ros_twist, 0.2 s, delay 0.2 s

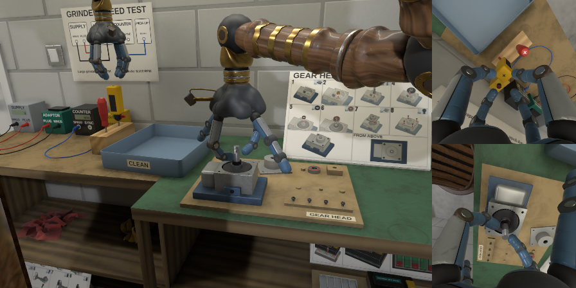R 534 -77 969, 0 0 -100, 91 -42 0, 34, tips 0 -27 163, 145 0 159, 0 27 163, -144 0 159. L 776 513 1131, 0 0 -100, -99 -16 0, 52, tips 0 36 179, 36 0 179, 0 -35 178, -35 0 179. Base. Camera -123 -333 1251, 85 41 -33, 42 -91 -4

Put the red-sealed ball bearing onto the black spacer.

right_twist: {linear: {x: 0.043, y: -0.035, z: 0.209}, angular: {x: 0.00, y: -0.01, z: 0.04}}
right_gripper: {position: 0.037}
right_thumb: {thumb_x: 0.000, thumb_y: -0.018, thumb_z: 0.000}
right_index: {index_x: 0.000, index_y: 0.000, index_z: 0.000}
right_middle: {middle_x: 0.000, middle_y: 0.014, middle_z: 0.000}
right_ring: {ring_x: 0.000, ring_y: 0.000, ring_z: 0.000}
left_twist: {linear: {x: 0.000, y: 0.000, z: 0.000}, angular: {x: 0.00, y: 0.00, z: 0.00}}
left_gripper: {position: 0.052}
left_thumb: {thumb_x: 0.000, thumb_y: 0.000, thumb_z: 0.000}
left_index: {index_x: 0.000, index_y: 0.000, index_z: 0.000}
left_middle: {middle_x: 0.000, middle_y: 0.000, middle_z: 0.000}
left_ring: {ring_x: 0.000, ring_y: 0.000, ring_z: 0.000}
cmd_vel: {linear: {x: 0.000, y: 0.000}, angular: {z: 0.00}}
